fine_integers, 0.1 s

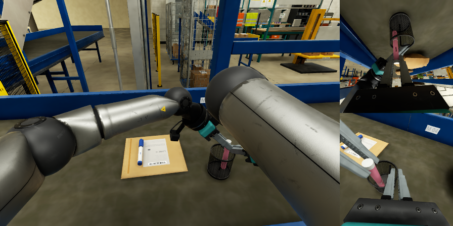R 509 -262 92, 75 33 -58, 40 -92 0, 8. L 467 -223 155, 8 -69 -72, 99 10 0, 15. Camera 99 -9 504, 85 -9 -52, -11 -99 0
50881,-26172,9181,-25803,-5441,-13350,802,46746,-22331,15528,16632,18435,-6701,1474

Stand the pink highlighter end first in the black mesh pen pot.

50894,-26168,9184,-25784,-5434,-13366,0,46740,-22356,13467,16623,18427,-6680,0
